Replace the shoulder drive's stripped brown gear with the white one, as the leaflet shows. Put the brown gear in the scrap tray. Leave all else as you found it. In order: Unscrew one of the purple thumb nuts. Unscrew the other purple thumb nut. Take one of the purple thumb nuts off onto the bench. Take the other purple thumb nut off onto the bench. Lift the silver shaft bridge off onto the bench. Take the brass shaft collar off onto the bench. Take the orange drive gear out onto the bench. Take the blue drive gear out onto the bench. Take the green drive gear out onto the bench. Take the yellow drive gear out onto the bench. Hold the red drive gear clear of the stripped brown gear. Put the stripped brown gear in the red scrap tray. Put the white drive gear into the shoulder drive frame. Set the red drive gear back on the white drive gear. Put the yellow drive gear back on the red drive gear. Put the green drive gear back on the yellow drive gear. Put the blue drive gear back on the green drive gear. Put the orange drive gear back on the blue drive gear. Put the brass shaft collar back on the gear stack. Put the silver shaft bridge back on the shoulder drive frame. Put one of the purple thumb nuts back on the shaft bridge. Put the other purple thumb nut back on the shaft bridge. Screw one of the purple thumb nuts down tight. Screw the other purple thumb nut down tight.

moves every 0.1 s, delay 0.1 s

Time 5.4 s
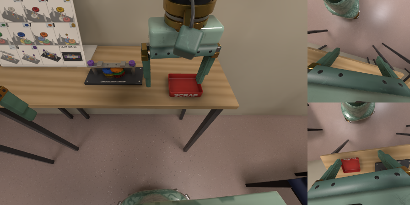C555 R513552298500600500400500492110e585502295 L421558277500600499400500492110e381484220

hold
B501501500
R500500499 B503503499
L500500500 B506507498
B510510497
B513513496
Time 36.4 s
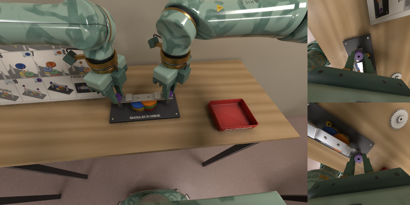C555 R514580312500600500536500593023e584520302 L471582308500600500507500600023e403516285

R501500500500467500500 L501499500500467500500
R501500499500488500500 L501499500501489500500
hold
hold
R501498499500526500510 L501497500500525500510
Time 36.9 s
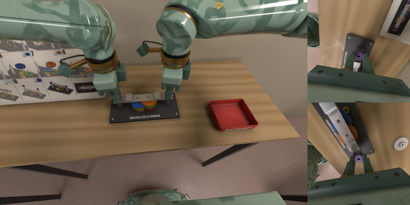C555 R514580312500600500522500598023e584519301 L471582307500600500493500600023e404513284

R501496499500551500500 L501495500500550500500
R500496499500559500500 L501496499501559500500
R499499499500559500500e500514502 L500499499501559500500
R499500500500558500500 L499500499500558500500
R500500500500558500500 L499500499500558501500
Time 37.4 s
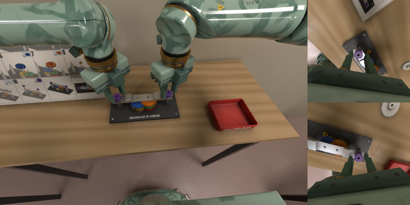C555 R514579312500600500597500524033e585525302 L471581308500600500586500551033e402523286

R500500500500558500500 L500500499500558501500
R500499500500559499500 L500500499500558500500
R500499500500559499500 L499500500500559500500
R499500499500558500500 L499500500501559500500
R500502499500558500500 L500500499500558500500e503524502
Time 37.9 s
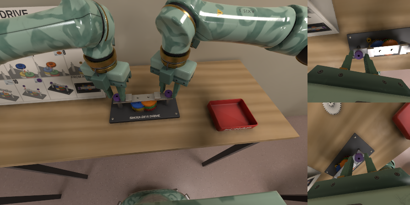C555 R514579312500600500572500431033e584532303 L471581308500600500589500455033e402534287

R500503500500559500500 L500500499500558501500
R500502500500559500500 L499502500500558501500
R500500500500554500500 L500503500500555500500
R500500499500533500500 L500502500500534500500
R500500499500507500482 L500501499500507500482
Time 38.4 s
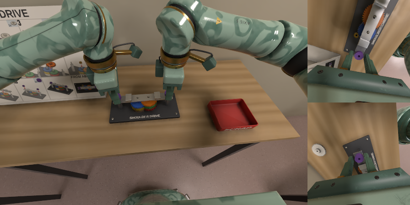C555 R514580312500600500485500401033e584539303 L471581308500600500514500401033e404545287

R500499499500477500500 L500500499500476500500
R500499500500453500500 L500499499501453500500
R500499500500443500500 L500499499500443500500e495481499
R500499500501441500500 L501499499500441500500
R500499500501441500500 L501499499500441500500
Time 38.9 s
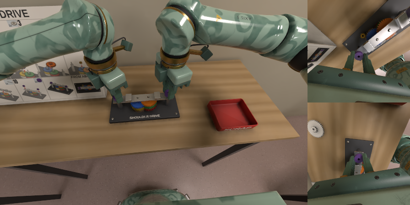C555 R514580312500600500560500420023e584533303 L471582308500600500581500441024e402537287

R500499500500441500500 L501499499500441500500
R500499500500442500500 L501499499500441500500
R500499499501442500500 L501499500500441499500
R500499499500442501500 L501499500500442499500
R501499499500441500500 L501499500500442499500
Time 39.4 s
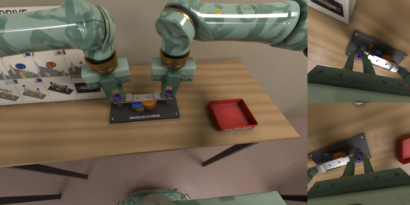C555 R514580312500600500598500519023e585525302 L471582308500600500588500547024e402525286

R501499499500441500500 L502499500501441499500
R501500499500442500500 L501499500501441500500
R501500500500442500500 L501499500500442500500
R501500500500445500500 L501499501500446499500
R501500500500466500500 L501499501500467499500
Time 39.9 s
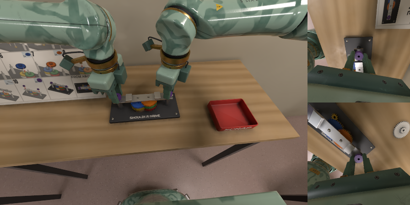C555 R514580312500600500521500598023e584519302 L471582308500600500492500600024e403514285

R501499499500493500510 L501499500500493500510
R501498499500523500509 L501497500501523500509
R500497500500547500500e500511502 L501496500501547500500
R499497500500557500500 L499498499500557501500
R500499500500559500500 L499499499500559501500
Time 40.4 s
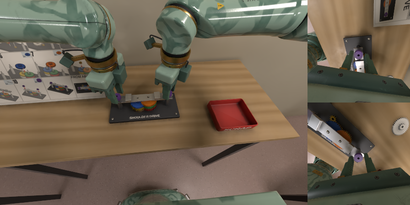C555 R514579312500600500569500572032e585522302 L471581308500600500545500589033e402518285

R500500499500559500500 L500499499500559500500
R500499499500558500500 L500500499500558500500
R499499500500558500500 L499500499500558501500e499524503
R499500500500559500500 L499500499500559501500
R500500500500559499500 L500500499500559500500
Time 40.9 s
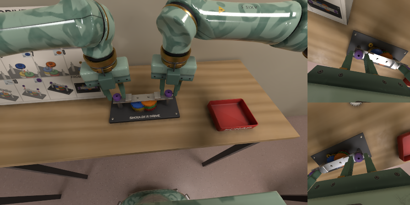C555 R514579312499600500591500458032e585529302 L471580307500600500599500486033e402530287

R500500499500558499500 L500500499500558500500
R500501499500558500500 L500500499500558500500
R500503500500558500500 L500500500500558500500
R500502500500559500500 L499502500501558501500
R499500500500555500500 L499503500501554501500
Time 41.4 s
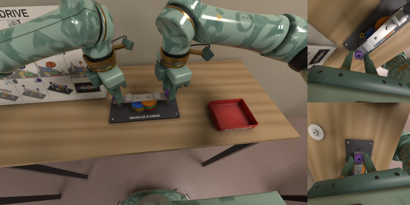C555 R514580312500600500503500400032e584536303 L470581307500600500532500405033e403542287

R500500499500534500500 L500502500500534500500e504517500
L500501500500512500500
R500500499500501500500 L500500499
hold
R500499500
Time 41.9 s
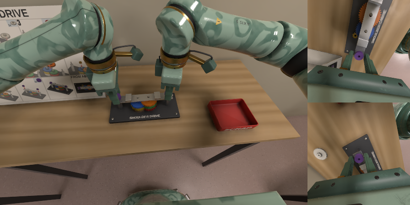C555 R514580312500600500483500401032e584539303 L470581308500600500512500401033e404546287

R500499500
hold
R500499499
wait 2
R500499500500475500483 L501499499500475500482
R500499499500450500500 L501499499500450500500
